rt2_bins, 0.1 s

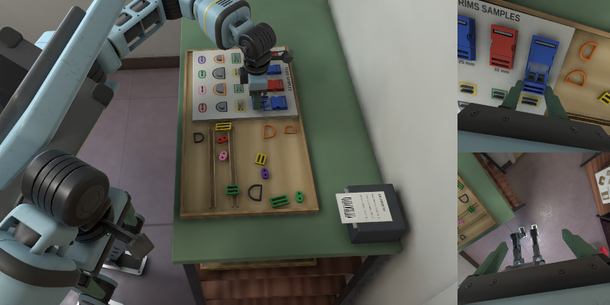R 396 -173 311, 0 0 -100, 0 -100 0, 110. L 485 432 53, 1 1 -100, 32 -95 0, 45. Base. Camera 641 -337 907, -17 55 -82, 96 27 -2

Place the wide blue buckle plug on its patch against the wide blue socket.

0 128 128 128 128 128 128 0 129 128 127 128 128 128 174 128 128 128
